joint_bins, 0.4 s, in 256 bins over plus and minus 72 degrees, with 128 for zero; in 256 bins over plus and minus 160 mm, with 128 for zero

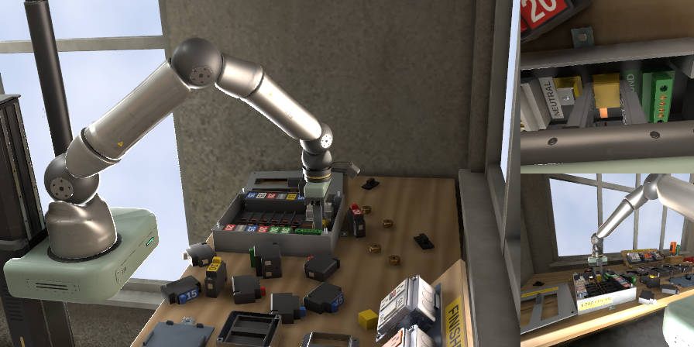R joints -7 47 30 95 -30 47 -129, 531 265 40, 0 0 -100, -1 -100 0, 27. Torso joints 549. Camera 779 -1079 703, -26 90 -36, 97 25 -7

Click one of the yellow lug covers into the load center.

127 128 128 128 128 128 129 97 128
